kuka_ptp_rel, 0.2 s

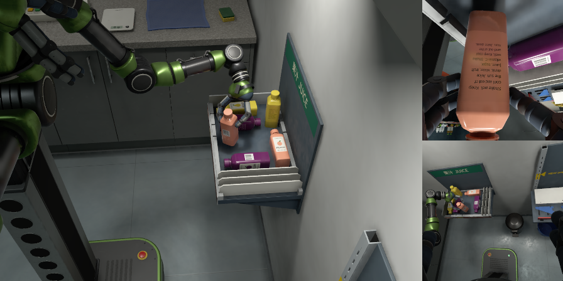R joints 89 90 139 -26 74 -25, 218 -249 1704, 63 20 -75, 11 -98 -17, 126, tips 0 -75 146, 12 74 147, -12 74 147. L joints 17 22 71 59 -90 145, 565 199 1054, -33 -58 -74, 82 -57 8, 44, tips 0 22 144, 12 -40 147, -12 -39 147. Torso joints 823. Base. Camera 400 -858 2090, 6 68 -73, 100 -9 0

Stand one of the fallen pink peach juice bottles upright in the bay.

L: PTP_REL {A1 0.50, A2 1.24, A3 -3.58, A4 0.66, A5 0.19, A6 2.37}
L: GRIP(29.5)
